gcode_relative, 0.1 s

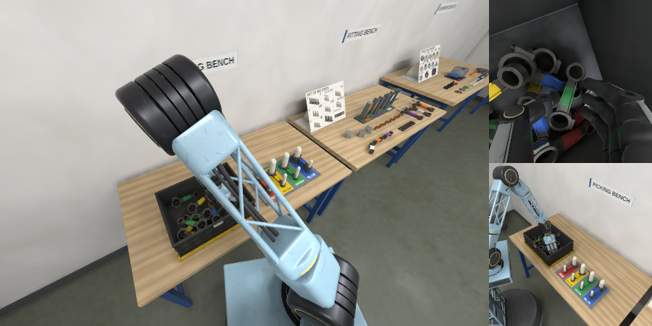R 531 217 835, 15 -18 -97, -5 -98 18, 40, tips 0 -32 175, 30 31 177, 0 31 178, -30 31 178. Base. Camera 18 192 1669, 67 -10 -73, -15 -99 0

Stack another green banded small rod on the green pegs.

G91 G1 X0.0 Y0.0 Z0.0 A0.0 B0.0 C0.0 S42.1
